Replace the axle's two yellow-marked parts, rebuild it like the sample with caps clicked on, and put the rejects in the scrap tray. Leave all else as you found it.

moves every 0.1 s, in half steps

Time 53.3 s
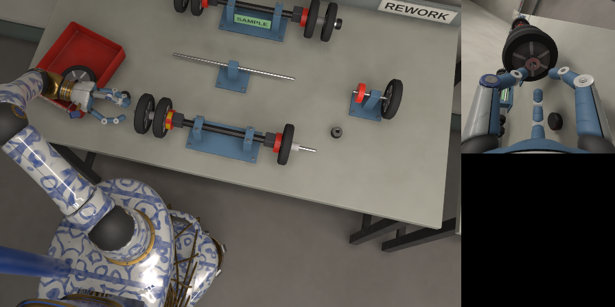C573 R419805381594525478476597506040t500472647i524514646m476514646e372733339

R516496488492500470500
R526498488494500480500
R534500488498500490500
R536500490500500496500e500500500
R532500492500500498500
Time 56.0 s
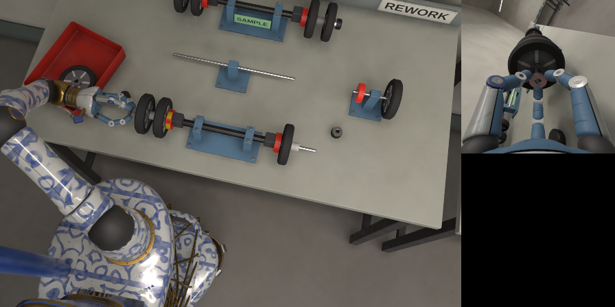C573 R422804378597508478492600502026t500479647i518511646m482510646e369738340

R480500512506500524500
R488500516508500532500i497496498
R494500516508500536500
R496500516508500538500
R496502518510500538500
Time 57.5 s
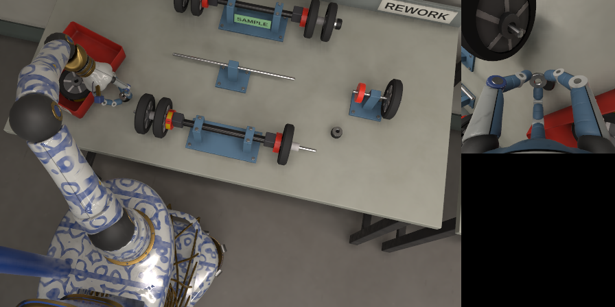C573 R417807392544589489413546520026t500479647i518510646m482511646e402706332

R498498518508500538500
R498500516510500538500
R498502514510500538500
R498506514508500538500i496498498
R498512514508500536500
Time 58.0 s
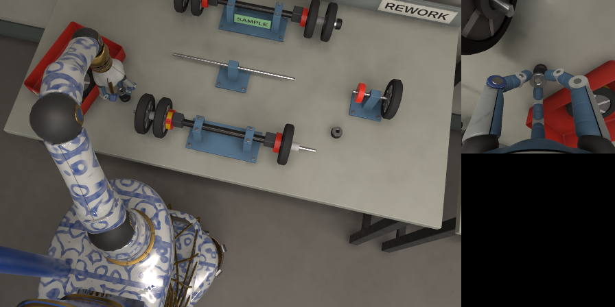C573 R415808397511599496403512522026t500479647i518510646m482511646e413702330

R500516510506500528500
R500518504504500518500
R500512502
hold
hold
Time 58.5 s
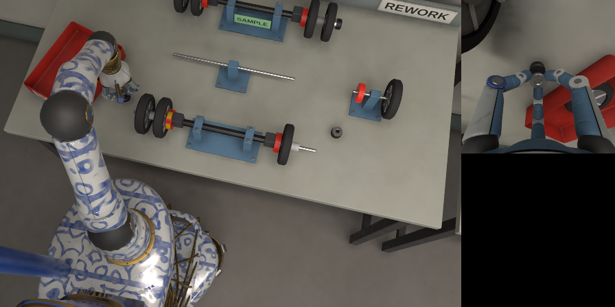C573 R414812398497600499403497522026t500479647i518510646m482511646e418702332

R500514498
R502530498e492508512
R502534498
R500528498t500503499i498498499m503498499
R500514500t500501500i499499500m501499500
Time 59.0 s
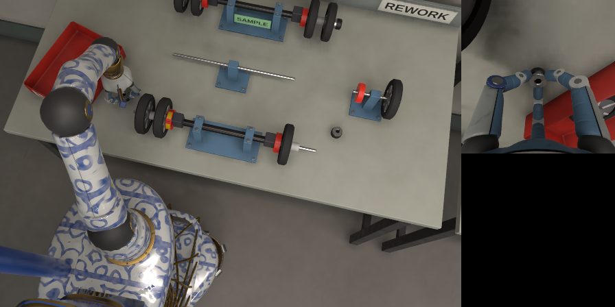C573 R414818398497600499403497522026t500479647i518511646m482511646e417704334

R500504500t500499500i501500500m499500500
R500500500t500499500i501501500m499501500
Rt500498500i502501500m498501500
Rt500497500i502501500m498501500
Rt500496500i503502500m497502500
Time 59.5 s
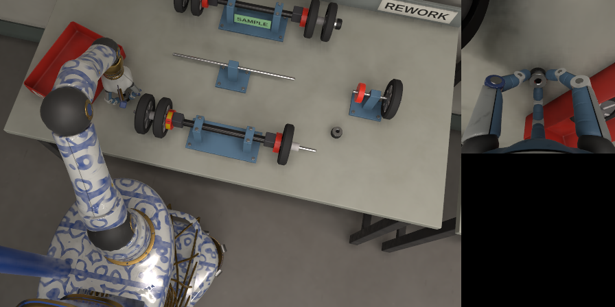C573 R414819398497600499403497522031t500476647i520512646m480512647e417705335

hold
Rm498501500
hold
Ri501500500
Rt500500499
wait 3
R500482500
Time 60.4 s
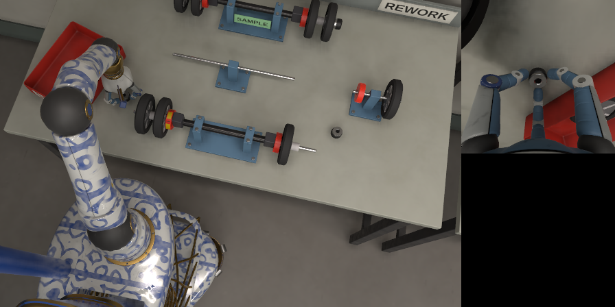C573 R414818398497600499403497522037t500474646i523513646m478513647e417705335

R500466498500502498500t500497500i503502500m497502500
R500466496498502490500t500491500i508504500m492504500
R500474496496500482500t500486500i512507500m488507500
R500484494494498478500t500483500i515509500m485509500
R500490490494500474500t500482500i516510500m484509500
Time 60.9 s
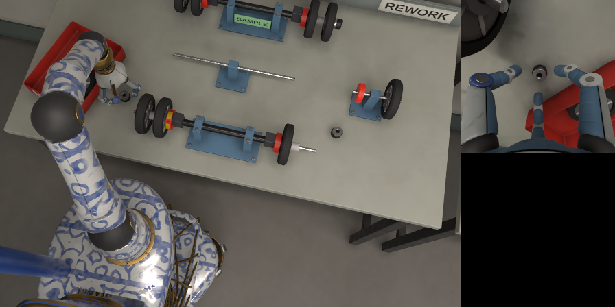C573 R415811397510599497403510522067t500458646i535520647m465520647e414703331

R500494490494500472500t500482500i517510500m483510500
R502494490494500472500t500482500i517510500m483510500
R502496488492500474500t500482500i517509500m483510500
R502496488494500474500t500482500i516509500m484509499
R500498488494500472500t500488500
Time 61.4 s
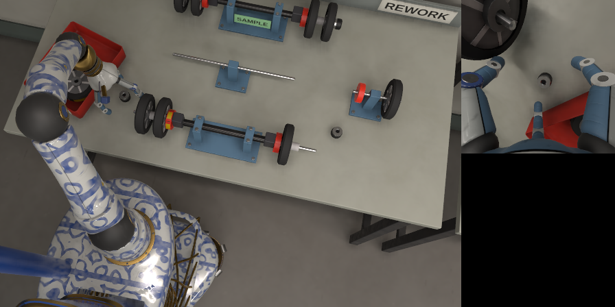C573 R416810394532594492408533521118t500433647i558533647m443533647e405705332

R500498488494500472500
R500498488494500474500
R500496488494500474500
R500498488492500472500
R500498488492500472500e458524506
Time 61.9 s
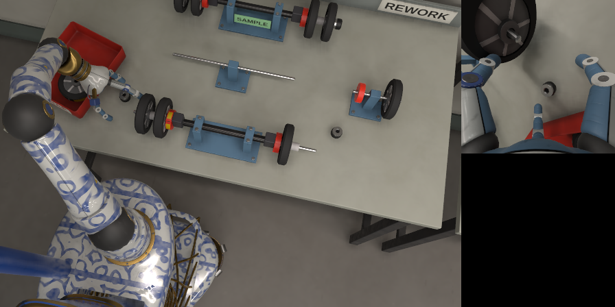C573 R417809390557581486421558518130t500427647i563536647m437536646e396709334

R500498488494500474500
R500496486494500474500
R500498488494500474500
R500498488494500474500
R500498488494500474500
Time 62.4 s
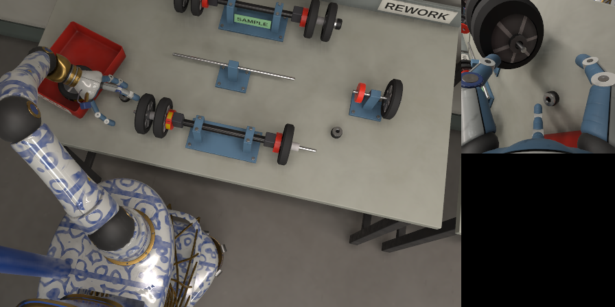C573 R417808387574564482437576515131t500427647i564536647m437536646e387716335

R500496488492500472500
R500496488492500472500
R500498488494498474500
R500498488494498474500
R502496488494500474500
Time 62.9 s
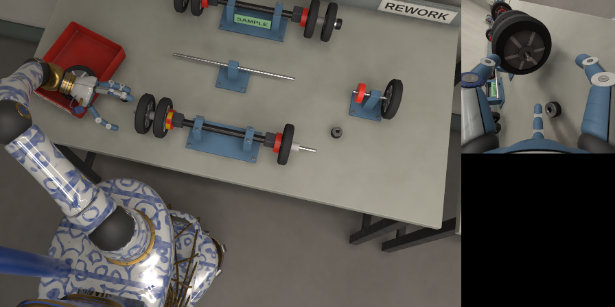C573 R418806383588543480458590509131t500427647i564536647m437536646e378724337

R502496488494500474500
R502496488494500474500
R502498488494500472500
R502498488494500472500
R506498488494500474500
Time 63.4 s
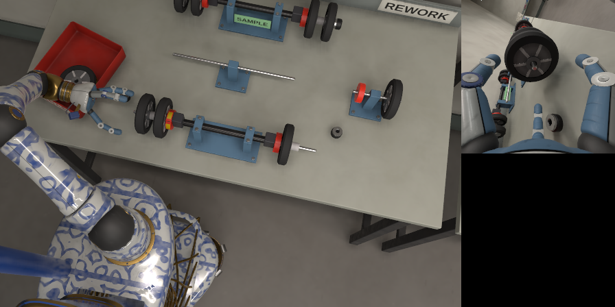C573 R418805380595521478480598505131t500427647i564536647m437536646e371733338

R512498490494500476500
R524498490494500480500
R534498488496500486500
R542500488e498502500
R546500488500500498500t500504500i498499500m503498500
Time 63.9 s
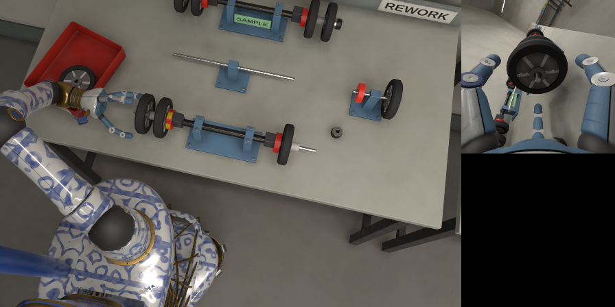C573 R427804377597505478496600501131t500427647i563536647m437536646e369738339

R542500490t500507500i496498500m505497500
R534500492500500498500t500506500
R518500496i497498500m505497500
R506500498i497498500m505497500
Rt500501500i497498500m505497500
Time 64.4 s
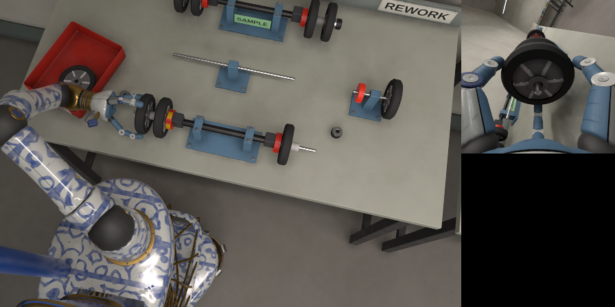C573 R433804376597504478497600501118t500433647i559534647m443533646e370737340

Rt500502500i496498500m501500501
Rt500501500i500501500
Rt500519501i475486500m527484499
R502500500t500539497i450471490m552470487
Rt500555488i434462473m567462469
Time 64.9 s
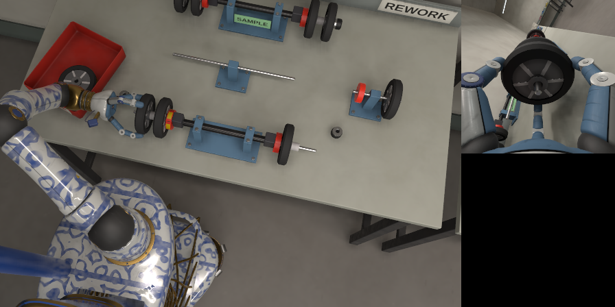C573 R433804376597504478497600501112t500436647i556531647m446531647e370737340

Rm565463470
hold
R498498500
R482500504500500502500
R462500508
R448500512
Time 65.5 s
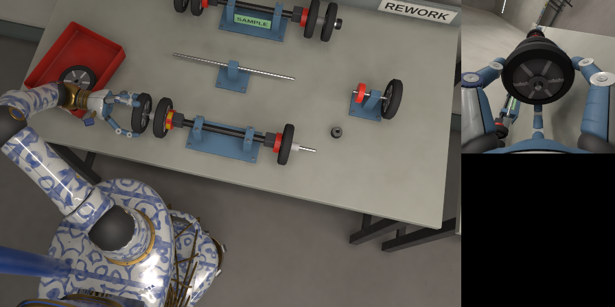C573 R431804376597504478496600501111t500437647i556531647m446531646e369737340

R444498514
R448496516500500504500
R460492518502500508500
R482486524504500514500
R498482532506500520500
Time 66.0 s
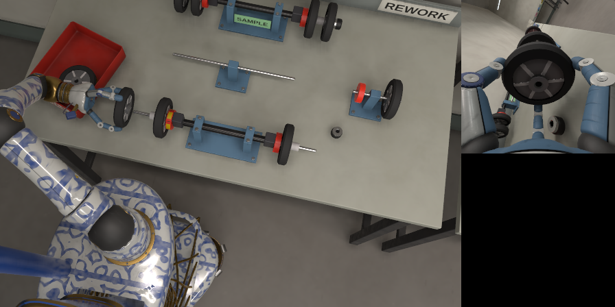C573 R417803382597511478490599503111t500437647i556532647m446532646e369738339

R508482536506500528500
R512484536508500534500
R516488536510500538500i434464473
R516490536510500538500
R516492536508500536500
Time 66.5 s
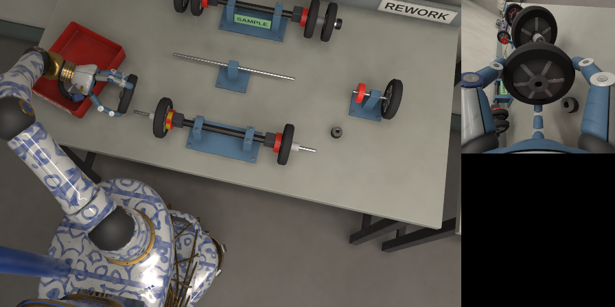C573 R420800391590538479463592509111t500437647i556532647m446532646e380726340

R516494538508500536500
R516496536510500538500
R516498536510498538500
R518500536510498538500
R516502536510500538500
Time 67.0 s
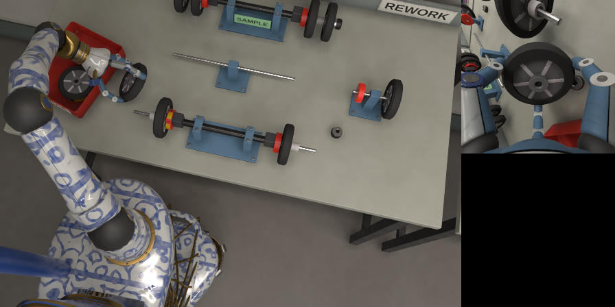C573 R424801402569571484431571516111t500437647i556532647m446532646e393717341

R516504536510500538500
R516506536510500536500
R516506536510500536500
R514510534510500538500
R514512534510500538500
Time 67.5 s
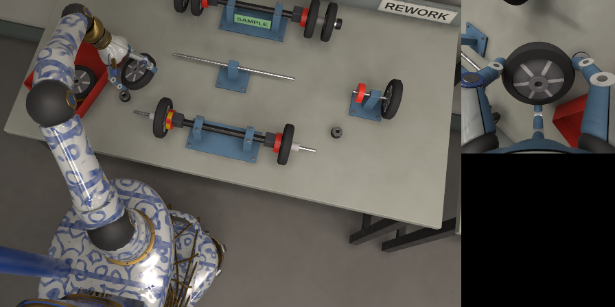C573 R427803412540591491411541521111t500437647i556532647m446532646e407713343

R516512532510500538500
R514516532510498538500i433465473
R512520530508498538500
R512526528508500534500
R512530524508500530500
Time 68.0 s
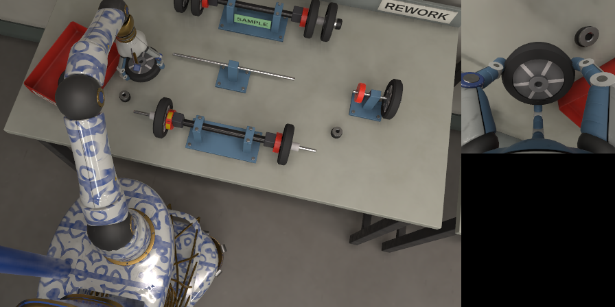C573 R430809421507600498403507523111t500437647i556532647m446531646e421714347

R506536516506500522500
R504540510502500512500e512518518
R500536504
R500528500t500542494i446471486m553470484
R500516498t500514501i480490501m520489500
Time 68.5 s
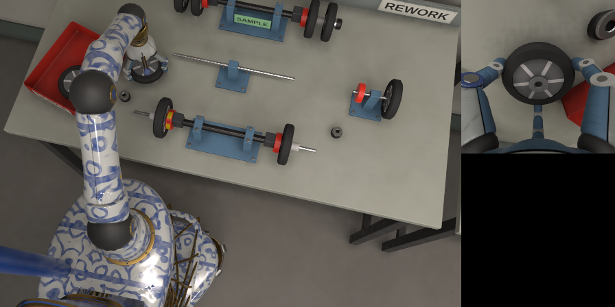C573 R430818424497600500403497522111t500437647i556532647m446531646e425718351

Rt500499500i501500500m499500500
Rt500499500i501501500m499501500
Rt500499500i501501500m499501500
Rt500498500i501501501m499501501
Rt500494499i504502500m496502500
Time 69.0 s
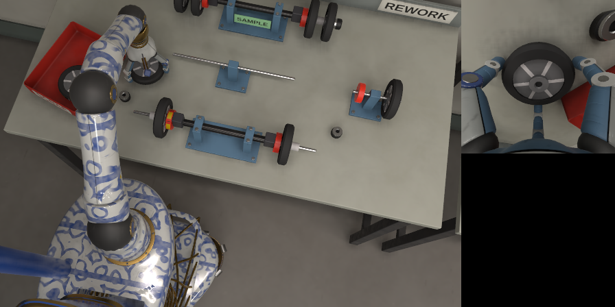C573 R430819423497600501403497523118t500434647i559534647m442533646e425718351

Rt500491499i508504500m493504500
Rt500494500i506503500m495502500
Rt500498500i503501499m498501500
Rt500502500i498499499
Rt500502500i497498499
Ri498499500
R500500500
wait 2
